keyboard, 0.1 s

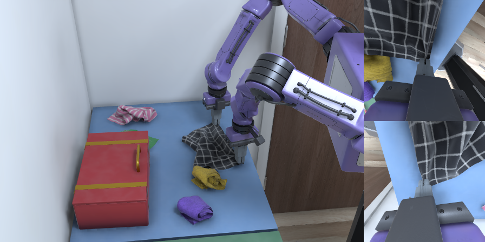R 115 859 1239, 0 100 0, -96 0 -30, 2. L 180 859 1017, 0 100 0, 95 0 30, 2. Base. Camera 890, -1 57 82, 100 2 0

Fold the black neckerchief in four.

R> a2 r14 e1 x1 L> a3 r13 s1
